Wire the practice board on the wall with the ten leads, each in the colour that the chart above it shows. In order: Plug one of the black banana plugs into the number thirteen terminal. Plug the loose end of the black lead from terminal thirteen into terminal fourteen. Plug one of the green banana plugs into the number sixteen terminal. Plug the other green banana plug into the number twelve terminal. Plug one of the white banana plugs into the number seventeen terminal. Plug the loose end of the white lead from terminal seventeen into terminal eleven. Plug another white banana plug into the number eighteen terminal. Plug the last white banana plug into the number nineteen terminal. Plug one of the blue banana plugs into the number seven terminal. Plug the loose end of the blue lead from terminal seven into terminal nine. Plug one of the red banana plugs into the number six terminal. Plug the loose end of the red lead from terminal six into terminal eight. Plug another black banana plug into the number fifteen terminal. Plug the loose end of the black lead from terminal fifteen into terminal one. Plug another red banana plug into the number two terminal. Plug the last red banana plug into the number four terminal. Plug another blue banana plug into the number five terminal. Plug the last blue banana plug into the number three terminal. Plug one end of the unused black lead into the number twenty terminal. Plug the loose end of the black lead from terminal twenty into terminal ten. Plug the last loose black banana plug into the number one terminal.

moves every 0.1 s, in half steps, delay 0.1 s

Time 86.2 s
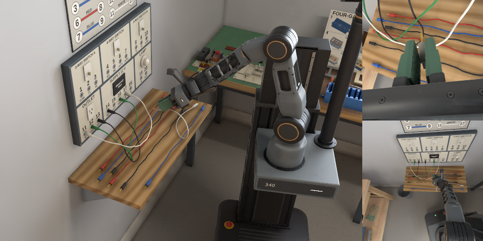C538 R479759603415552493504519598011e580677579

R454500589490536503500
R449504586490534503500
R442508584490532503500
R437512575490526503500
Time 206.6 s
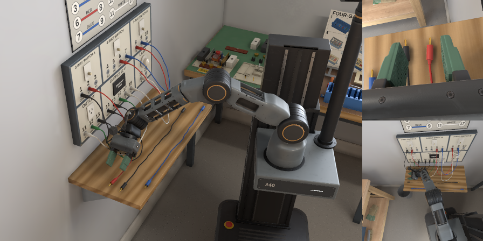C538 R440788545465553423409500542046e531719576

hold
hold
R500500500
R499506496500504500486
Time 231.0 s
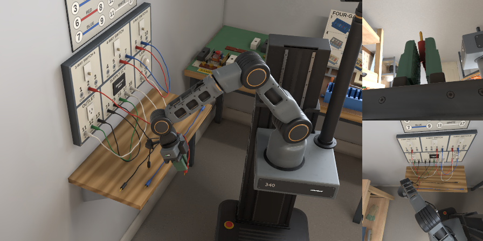C538 R503776532537592488529501596011e555690557

R476520504508498529500
R475520507508498531500
R473518507508498531500
R471516508510498528500
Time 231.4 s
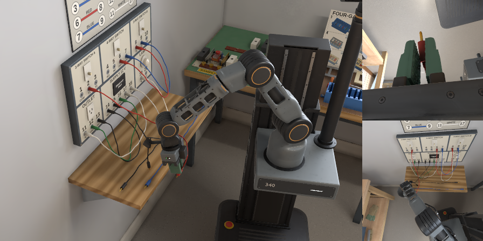C538 R497780534516599494527501596011e558688556

R471516508510498528500
R469514508508498529500
R466510505508498529500
R460506496507494527500
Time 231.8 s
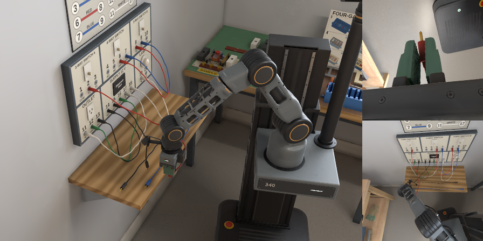C538 R490784535494600501526500597011e560687556

R450500484505490526500
R444494476505486526500
R440490471505484526500
R439488467503484526500
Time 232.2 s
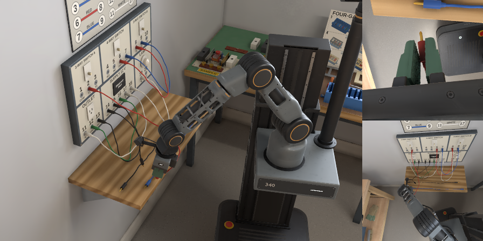C538 R479783532475597504517500598011e558688554

R440488469502484524500
R447488473503486520500
R461490477502490516500
R478494487503494510500
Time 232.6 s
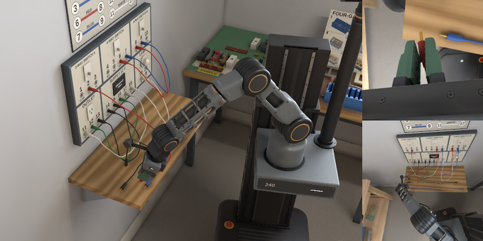C538 R467781526459591502507501600011e555691551

hold
hold
hold
hold
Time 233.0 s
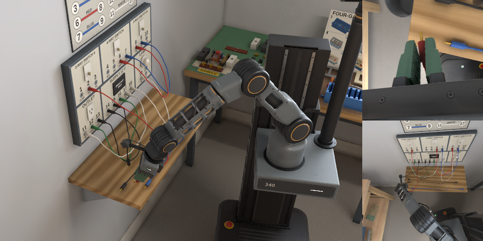C538 R465781525457590501505501600011e554692550

hold
hold
hold
hold
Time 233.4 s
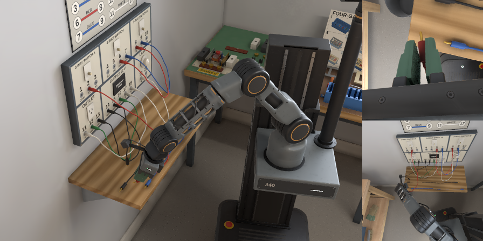C538 R465781525457590501505501600011e554692550

hold
hold
R490486478502496501500
R477474454502494501500
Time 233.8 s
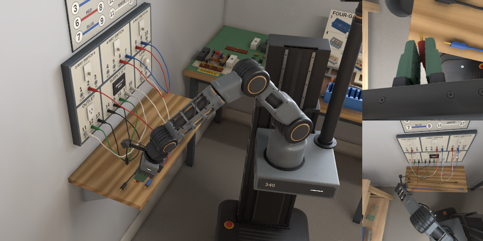C538 R464780524457590501505501600011e554692550

R472470443504494501500
R474470443504492501500
R474468443504492501500
R475472447504492501500
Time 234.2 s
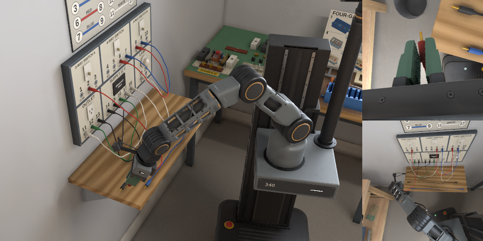C538 R458774513456590499500501600011e552696546

R485484467
hold
R500498500
hold
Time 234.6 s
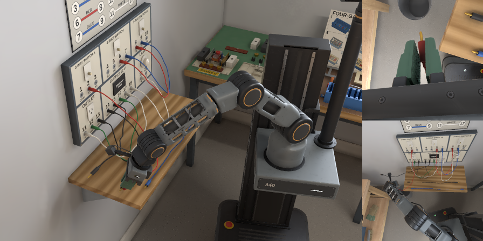C538 R456771507456590499498500600011e550699543

hold
R501500502
hold
hold
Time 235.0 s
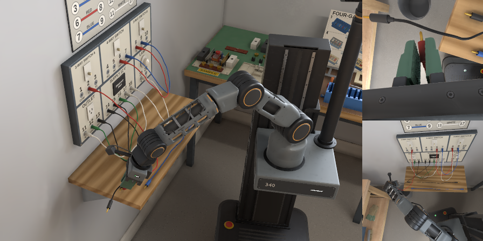C538 R456771507456590499498500600011e550699543

hold
hold
hold
hold
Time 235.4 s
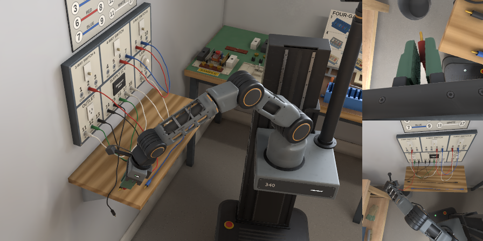C538 R456771507456590499498500600011e550699543

hold
hold
hold
hold
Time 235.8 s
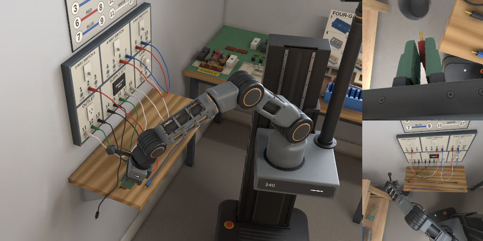C538 R456771507456590499498500600011e550699543

hold
hold
hold
hold
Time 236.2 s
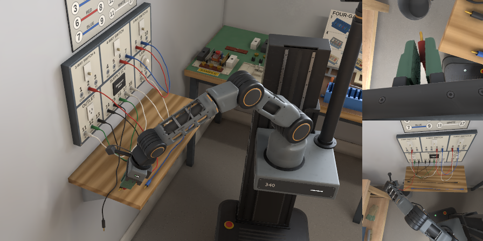C538 R456771507456590499498500600011e550699543

hold
hold
hold
hold
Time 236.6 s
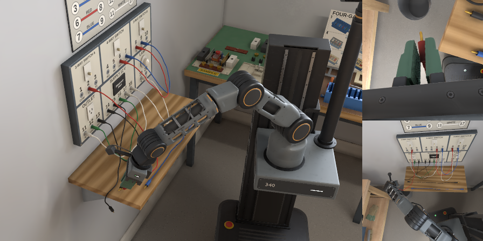C538 R456771507456590499498500600011e550699543

hold
hold
hold
hold
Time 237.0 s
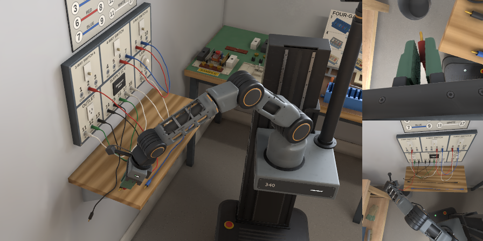C538 R456771507456590499498500600011e550699543

hold
hold
hold
hold
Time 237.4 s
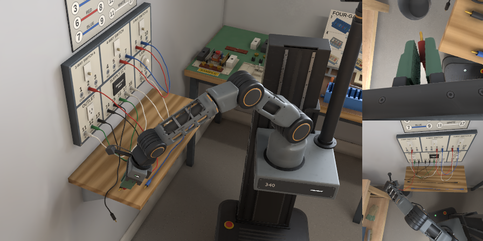C538 R456771507456590499498500600011e550699543

hold
hold
hold
R505474509499500504500
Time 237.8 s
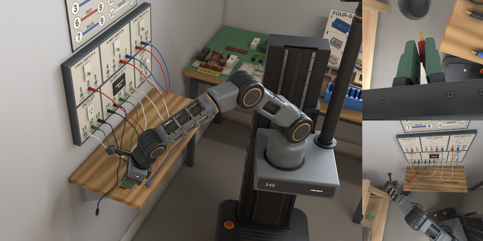C538 R456771507456590499498500600011e550699543

R511446518500502508500
R518420528499502513500
R523410537498502517500
R526410551498504517500
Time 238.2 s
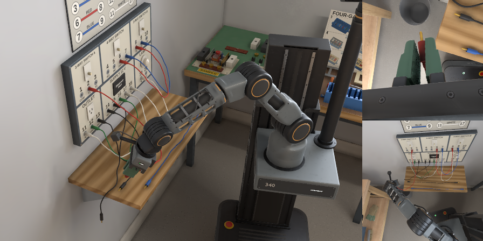C538 R458758512449586499499500600011e555693546

R529416561500506516500
R529426571502508514500
R532436578502510514500
R533444584502510514500
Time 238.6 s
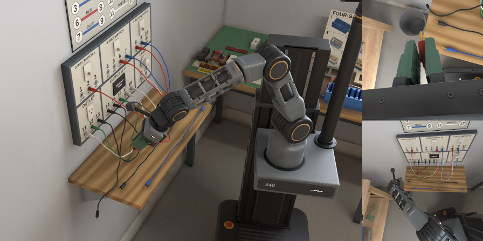C538 R465740526439579502504500600011e570682555

R530448589501512512500
R524450595501516512500
R516454597502518514500
R506458600504518515500
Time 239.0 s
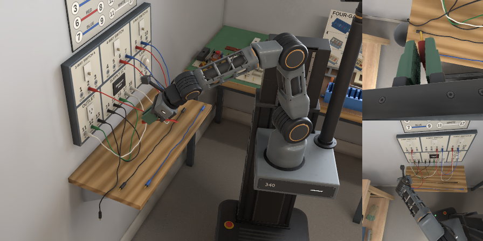C538 R471729546431572509514501599011e584676563

R499460604504518514500
R491464604504520514500
R483468604504520514500
R469472600504520514500
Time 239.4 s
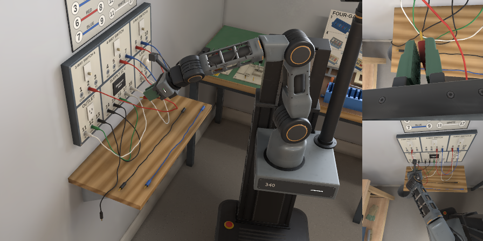C538 R471721569426564521527500596011e590674567

R455478595506518513500
R436486586506516513500
R420496573505512511500
R413508561504508507500
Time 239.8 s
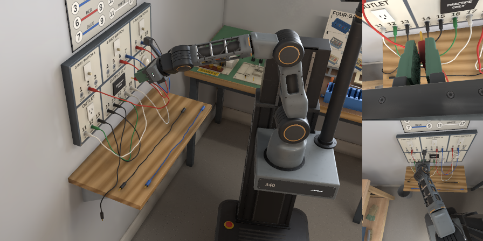C538 R460716589424556532539501592011e584676569

R417518552503504505500
R434520539
R451516526
R474508511
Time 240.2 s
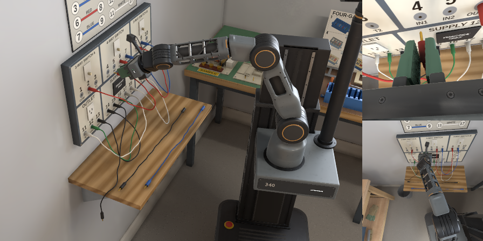C538 R444720599423554535542500591011e567682572

R490504503
hold
hold
hold
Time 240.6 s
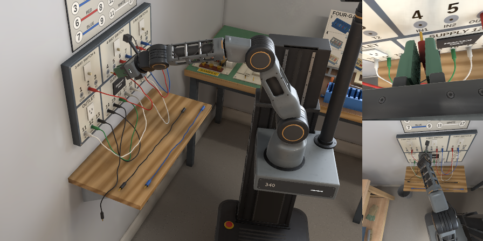C538 R442720600423553535542500591011e564683573

hold
hold
R494502502499504498500
R489502505499508498500
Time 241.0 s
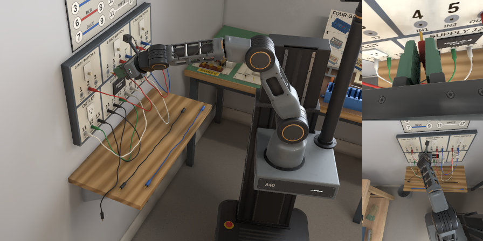C538 R442720600423553535542500591011e564683573

R487502506
R489500505
R489498505
R487498506
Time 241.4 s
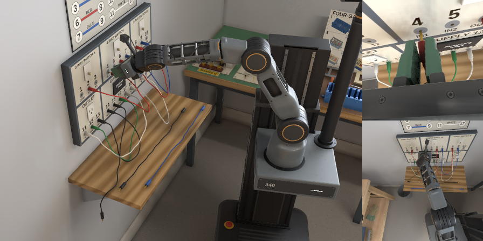C538 R439721601425554538545500589011e561685573

R491500505
hold
hold
hold
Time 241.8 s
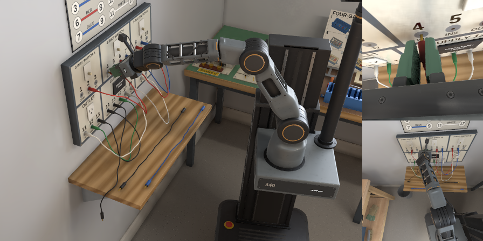C538 R438721602425554538545500589011e559686574

R489500505
R481502507502500501500
R478502510503500503500
R480502510
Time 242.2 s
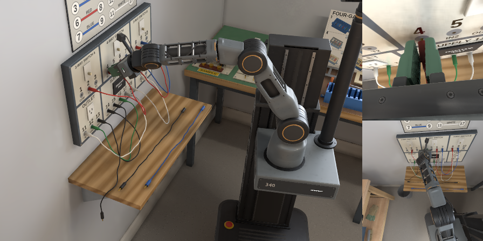C538 R437721602425554538545499589011e558687574

R476504511
R474504511
R478504512501500504500
R478504512
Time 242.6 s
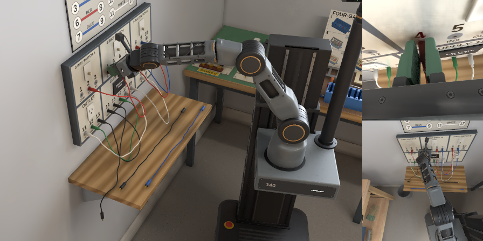C538 R435721603425554538545499589011e556688574

hold
R480504510
R488504508
R495502503501500502500
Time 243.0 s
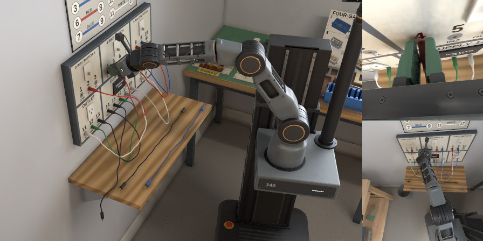C538 R435721603425554538545500589011e556689574

R501502502
R504502499500500500500
hold
R504500499
hold
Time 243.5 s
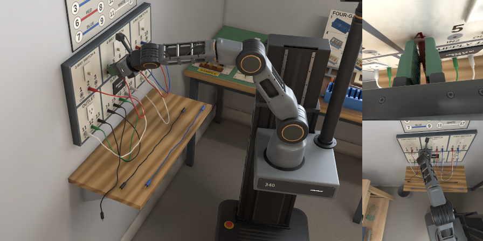C538 R435721603424554538545500590011e557688574

hold
R504500501499500498510
R504500501499500498507
hold
hold
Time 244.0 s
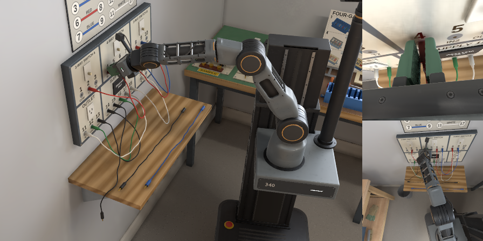C538 R435721603425554537544500590014e557688574

R501500498
hold
R513492494
R535478484
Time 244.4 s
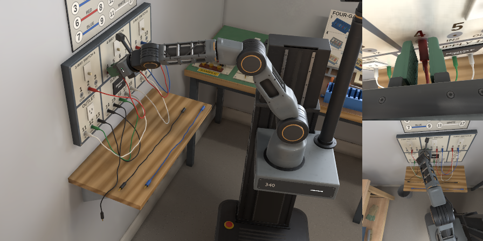C538 R436721603425554537544500590018e557687574

R561470490498506501506
R583472509494518500500
R593480529490526501512
R592490543488530501500
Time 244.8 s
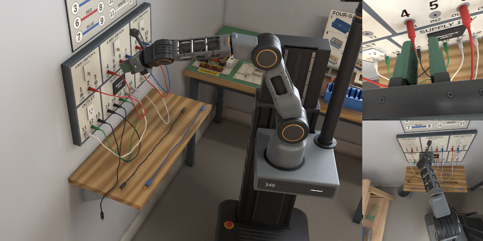C538 R451715602428555542552503585018e568681572

R589496553488534501500
R586500558490536501500
R582506557492534500500
R579510555492534502500
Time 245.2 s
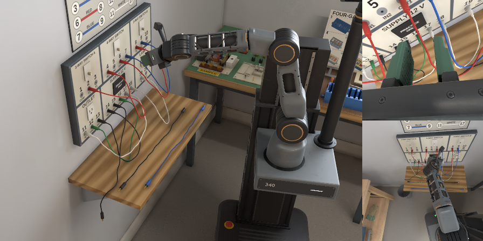C538 R470714614439558554571510570030e582676572

R577516556492536502500
R575524556494536500500
R571530555496536499500
R567534555496536499500
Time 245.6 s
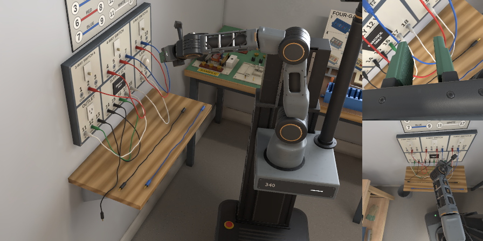C538 R487719626454560565586514549030e590675572

R566538553496536499500
R564540551496534499500
R563540549498534499500
R563540549499536496500
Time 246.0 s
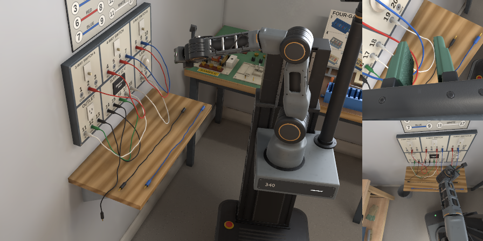C538 R501727637472563573596516524030e592674572

R563540549499536498500
R563540549501534498500
R560542546501534498500
R558550545501534496500
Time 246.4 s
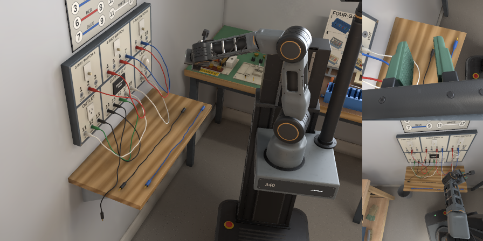C538 R515736648493563578599514498030e590675574

R553562542502534493500
R547578535502532491500
R534590526503528489500
R519598516505524486500
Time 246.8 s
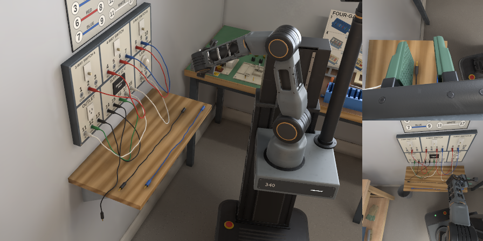C538 R526751656516562577596509473030e583677580

R508602506505520486500
R501602502507516488500
R498598501508512490500
R498596501504506493500
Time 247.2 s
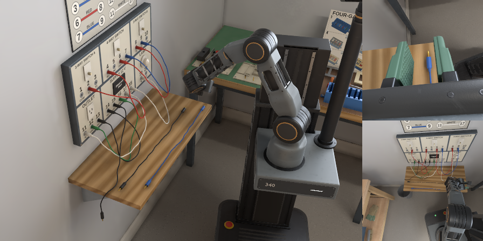C538 R528773658533555577592501460030e566685589

R498584501503504495500
R498564501
R498540501
R500516500
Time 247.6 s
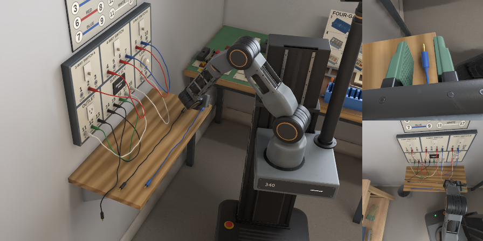C538 R527790658536553577591499457030e554695595

hold
hold
hold
R498520501500500500489
R494538502
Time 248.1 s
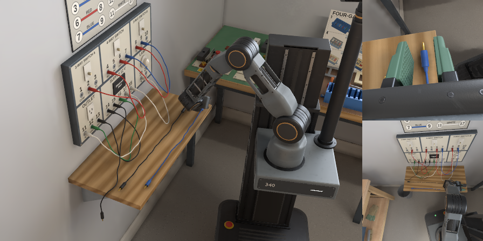C538 R527791658536553577591500458030e553696595

R494538502
R498528501501498502500
R502520499
R502516499
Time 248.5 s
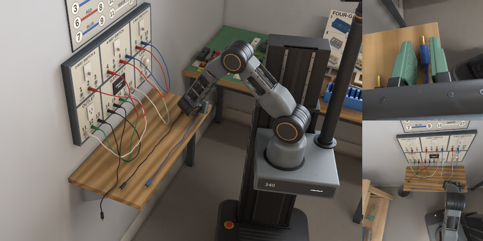C538 R526798659536553577591500458019e549701598

hold
hold
R500504500498500501481
hold
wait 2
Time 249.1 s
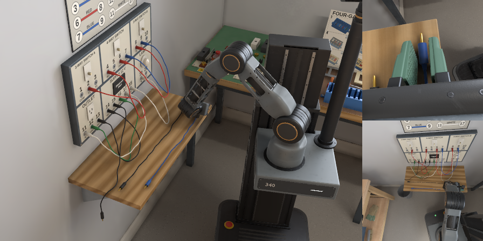C538 R526800659535553577591500458019e548702598

R498504501500500500500
hold
hold
hold
R498476501
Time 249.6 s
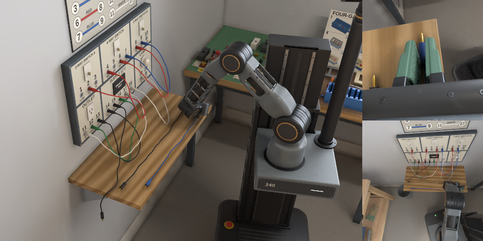C538 R526800659536553577591500458011e548702598

R495446495498498501500
R487428475492490500500
R475428453487482497500
R468436442483474498500
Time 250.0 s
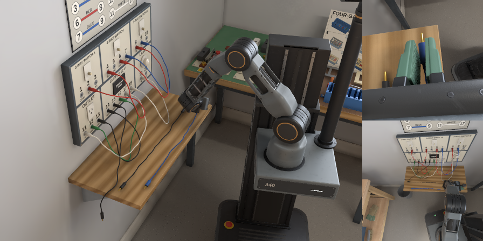C538 R525790656533555577592499461011e553695594

R467444440481470499500
R469448440483468498500
R467452440485468500500
R465454441486468502500
